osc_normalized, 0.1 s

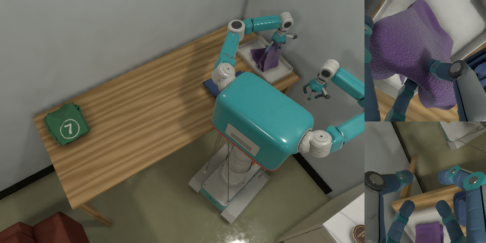R 342 -101 1054, 0 0 -100, -19 98 0, 42, tips 0 -28 124, 28 0 123, 0 28 123, -28 0 123. L 567 260 962, -1 0 -100, -26 -97 0, 15, tips 0 10 123, 75 0 122, 0 -19 125, -75 0 123. Base. Camera -748 -201 2351, 34 33 -88, 69 -72 0

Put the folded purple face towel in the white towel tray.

[0.000, 0.000, 0.000, 0.000, 0.000, 0.000, 0.33, 0.000, 0.000, 0.000, 0.000, 0.000, 0.000, 0.000, 0.000, 0.000, 0.000, 0.000, 0.000, -0.012, -0.038, 0.014, 0.000, 0.000, 0.000, 0.81, 0.000, 0.000, 0.000, 0.000, 0.000, 0.000, 0.000, 0.000, 0.000, 0.000, 0.000, 0.000, 0.000, 0.000, 0.000]
